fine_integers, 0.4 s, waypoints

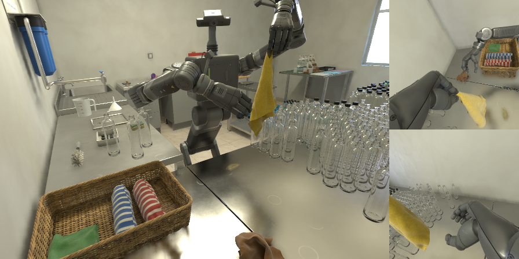R 535 -193 397, -22 73 -65, 96 29 0, 39, tips 15 20 124, 21 73 125, 4 74 125, -13 74 122, -27 76 109. L 473 -18 570, -10 -8 -99, -73 68 2, 0, tips 14 -46 123, 21 -52 126, 3 -49 126, -12 -47 122, -28 -49 109. Base. Camera 1111 -641 604, -84 38 -38, 43 90 -4
53489,-19298,39668,-14126,-18944,-6514,3859,1497,1991,12434,2089,7325,12541,396,7375,12523,-1260,7426,12183,-2725,7607,10934,47299,-1804,57043,12097,-27679,475,0,1385,-4561,12333,2125,-5222,12619,269,-4892,12581,-1247,-4712,12159,-2752,-4871,10898,0,0,0

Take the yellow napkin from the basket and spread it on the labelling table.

53769,-18593,39719,-13011,-19509,-6125,3332,1499,2507,12435,2089,7024,12541,397,7252,12522,-1260,7327,12183,-2725,7507,10934,46265,-1474,56831,8189,-29587,615,0,1929,-7320,10838,1908,-3095,11717,472,-3952,12081,-1245,-4733,12156,-2712,-4909,10874,4,-2,-1
